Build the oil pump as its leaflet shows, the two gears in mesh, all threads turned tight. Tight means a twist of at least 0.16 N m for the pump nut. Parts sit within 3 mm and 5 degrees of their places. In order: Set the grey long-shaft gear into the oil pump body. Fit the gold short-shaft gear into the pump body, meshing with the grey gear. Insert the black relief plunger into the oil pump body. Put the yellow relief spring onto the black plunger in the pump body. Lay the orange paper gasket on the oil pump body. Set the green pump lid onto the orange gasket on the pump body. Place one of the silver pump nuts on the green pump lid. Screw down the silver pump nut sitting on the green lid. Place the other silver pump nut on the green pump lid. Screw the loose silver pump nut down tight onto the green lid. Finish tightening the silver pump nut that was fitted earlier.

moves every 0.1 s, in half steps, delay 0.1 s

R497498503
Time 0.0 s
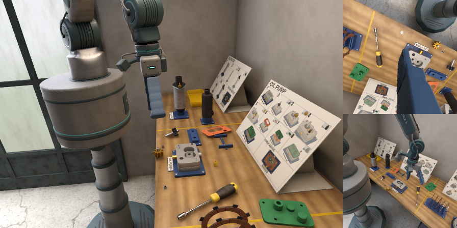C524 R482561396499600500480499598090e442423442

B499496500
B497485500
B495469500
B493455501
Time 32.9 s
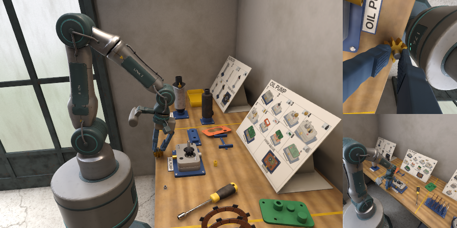C524 R472632449475597498404475491017e419504445

hold
hold
hold
hold
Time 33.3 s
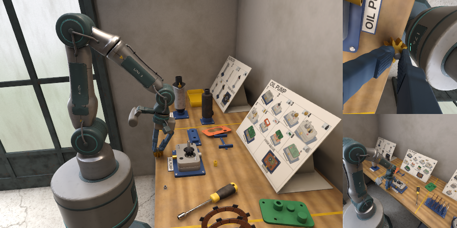C524 R472632449476597498404475491011e419504445

hold
hold
R503484497
R509468492
R526448481501502499500
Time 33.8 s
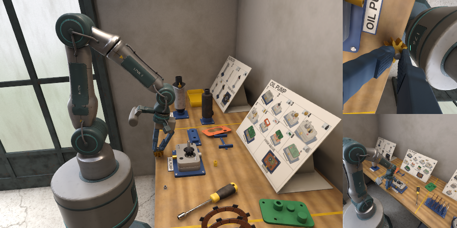C524 R473630448476597498403476491011e417504445

R546438467501504499500
R571436455500508500500
R584444449499508501500
R591458450499508501500
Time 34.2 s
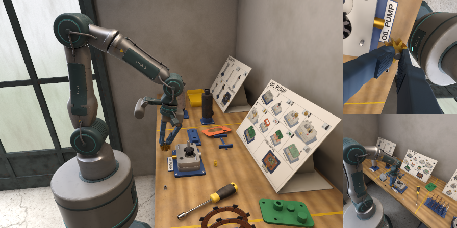C524 R486618440475597500403475495011e421505444

R588474456499506499500
R577490465499504499500
R564500475499502499500
R544510486
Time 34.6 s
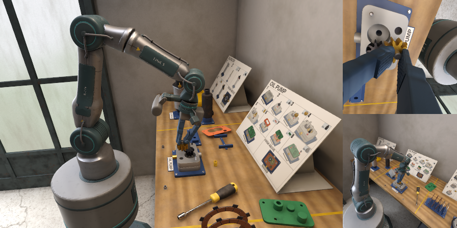C524 R500615433475597500403475498011e432507442

R526512495
R511508500
hold
hold
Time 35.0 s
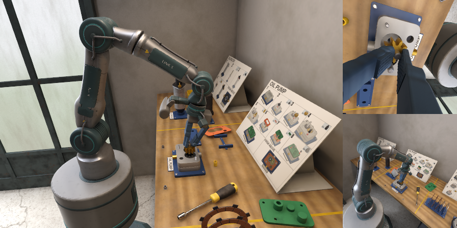C524 R506617432475597500403475498011e439509441

hold
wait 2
R499502501500502503500
R497506503500502506500
R499510501500502506500
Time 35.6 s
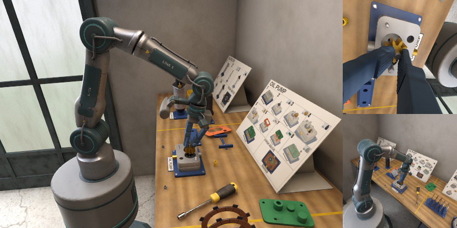C524 R506618432474597500403474499011e439509441

R499508501
R497508500
R497508500
R497510500
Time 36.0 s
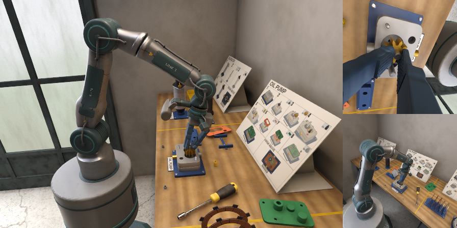C524 R506621432472596500404472499011e442510440

R499510501
R499510501
R499508501
R499508501
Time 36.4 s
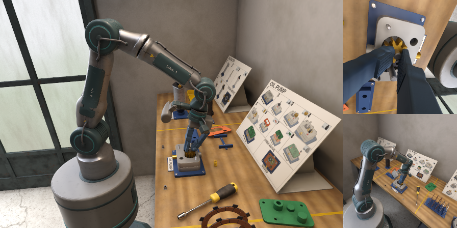C524 R506623432472596500404472499011e444510440

R499508501
R499510501
R497510500
R497506500
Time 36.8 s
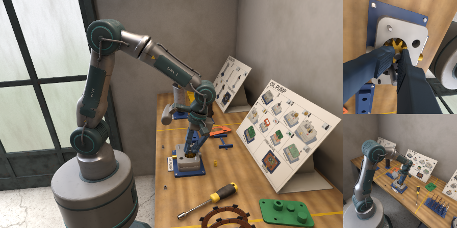C524 R506626432472596500404472499011e445511440

R497504500
R499502501
R499504501
R499502501
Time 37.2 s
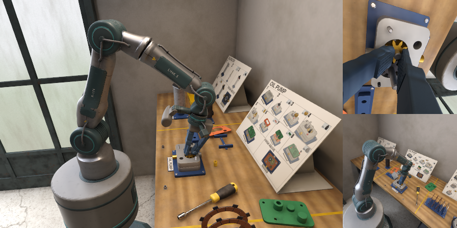C524 R506627432472596500404472499011e446511440

R497502500
R497502500
hold
R499496501
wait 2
R497498500
hold
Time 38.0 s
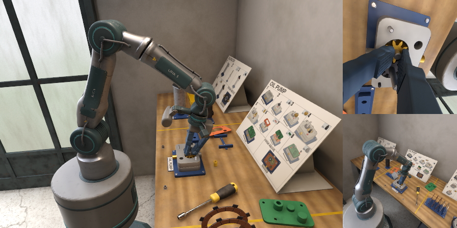C524 R506627432472596500404472499011e446511440

hold
R497498500500500500510
R497498500500500500506
hold
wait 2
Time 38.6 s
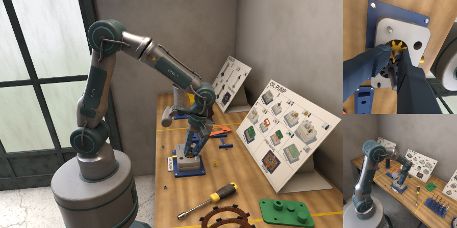C524 R506627432472596500404472499017e446511440

R497496500
R496492501
hold
hold
hold
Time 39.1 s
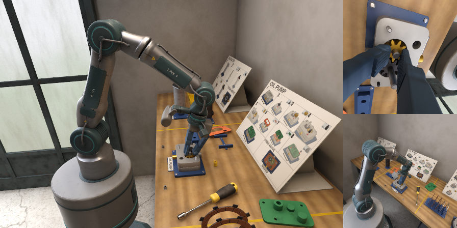C524 R505627432472596500404472499017e445511440

R499478501500500500508
R497454506
R497424523
R495408544
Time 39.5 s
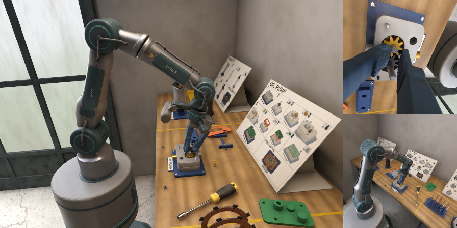C524 R505619433472596500404472500025e441509441

R494400569
R492406590
R494414605
R495424612501502501500
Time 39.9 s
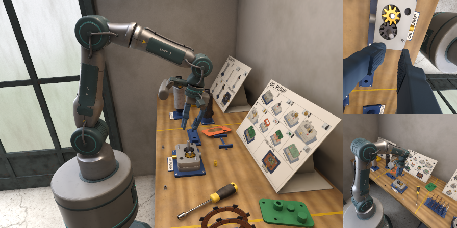C524 R505600450473596500404473500025e433507445

R497432616501510504500
R497438622503522506500
R501444626504532507500
R503450629504536507500
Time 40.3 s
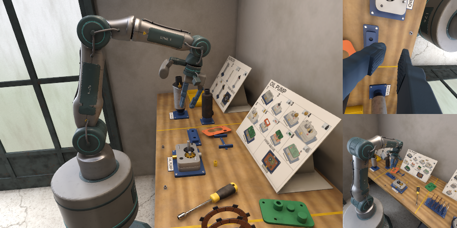C524 R505587473471596503405470512025e433507450

R508456630504534507500
R510464630503528506500
R516470631503518503500
R522478631
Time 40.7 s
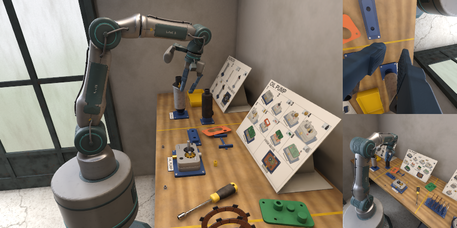C524 R508580499469595509410468530025e440510458

R527488631
R533498631
R540512627
R547524620504500502500
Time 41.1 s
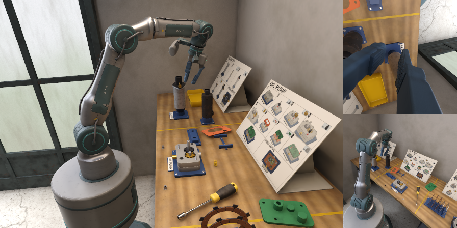C524 R515579525469595509410468530025e453518471

R558540611
R565554598503500500500
R571572581
R575586564
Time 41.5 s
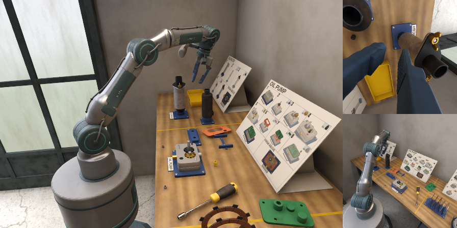C524 R527589545468594510410467530025e469536486

R578598545
R576606528
R568608510
R559606499
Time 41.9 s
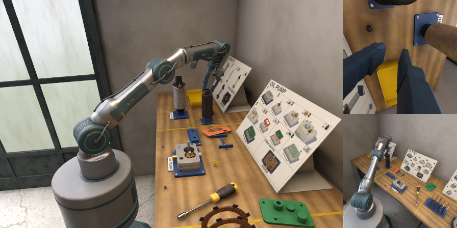C524 R541607552468594510411467530025e481555493

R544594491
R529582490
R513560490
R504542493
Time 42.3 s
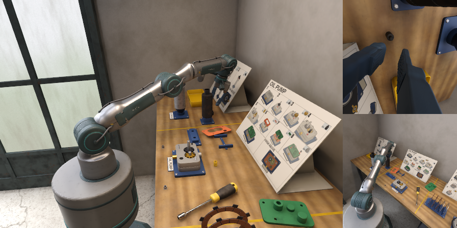C524 R550627551468594511411466530025e489572495

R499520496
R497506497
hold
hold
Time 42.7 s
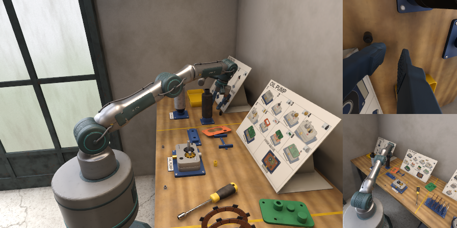C524 R550630551468594511411467530025e489572494

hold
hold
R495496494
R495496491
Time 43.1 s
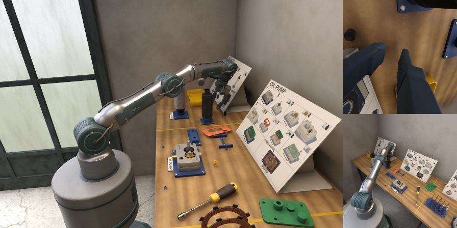C524 R550630551468594511411467530025e489571494

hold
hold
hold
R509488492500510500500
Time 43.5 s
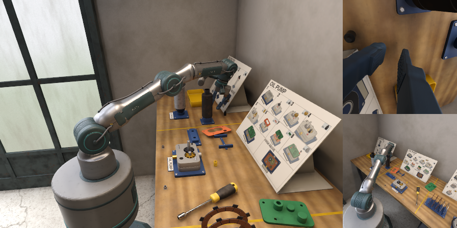C524 R550630550468594511411467530025e489570494

R522478485500522500500
R543476473500542500500
R556482469501558501500
R560496468501562501500
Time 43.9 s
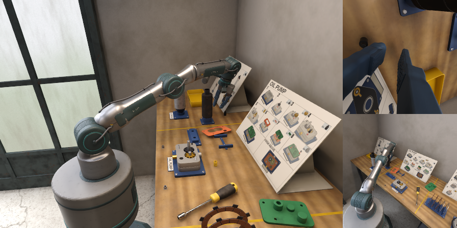C524 R558626546472594518421467552025e493573490

R555508470500556500500
R539512480501538499500
R526512484501524499500
R510508490
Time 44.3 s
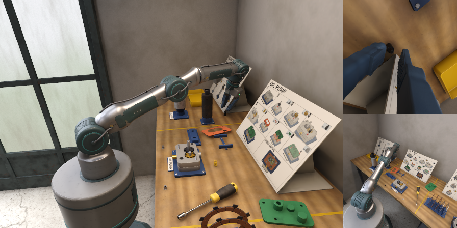C524 R567629542478594526440466573025e495574485

hold
hold
hold
hold
R492506497
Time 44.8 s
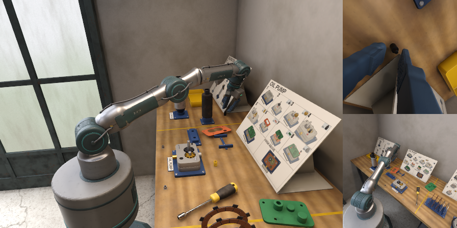C524 R568630542479594526441466573025e495574485

R486516497
R483524497
R483528500
R486526500
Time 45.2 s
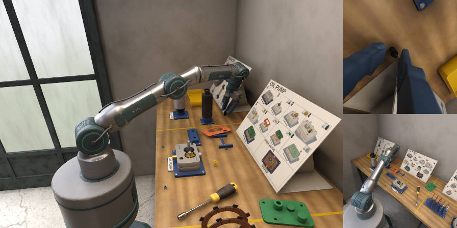C524 R566633542479594526441466573025e493568485

R489518500
R494508497
hold
R499498496
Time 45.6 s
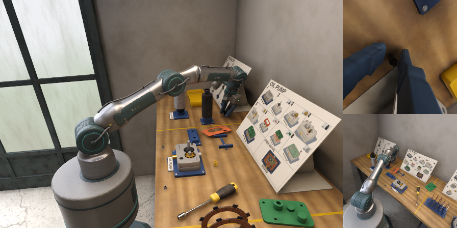C524 R565637542479594526441466573025e492567485

R499496496500502500483
hold
hold
hold
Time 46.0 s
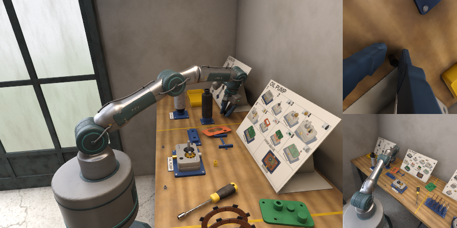C524 R565637542479594526442466574017e492567485

hold
hold
R497498497500500500497
hold
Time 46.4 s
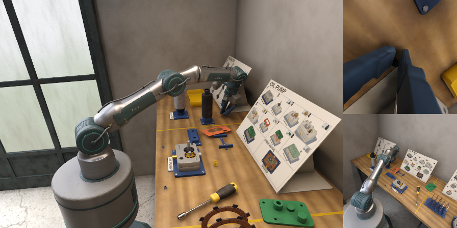C524 R565637542479594526442466574010e493567485

hold
R497498497500500500510
R497498500
hold
